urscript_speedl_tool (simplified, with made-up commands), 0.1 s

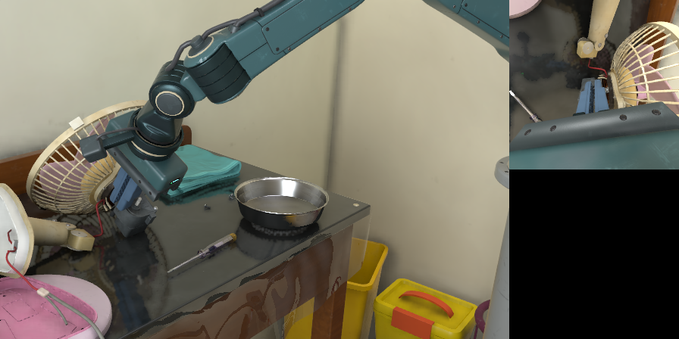R -170 352 811, -39 82 41, -70 -56 44, 5. Camera 426, 1 35 94, 100 -4 0

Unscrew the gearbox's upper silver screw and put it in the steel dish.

speedl(in_tool([0.000, 0.000, 0.000, -0.02, 0.00, -0.41]), a=5)
rq_move(255)
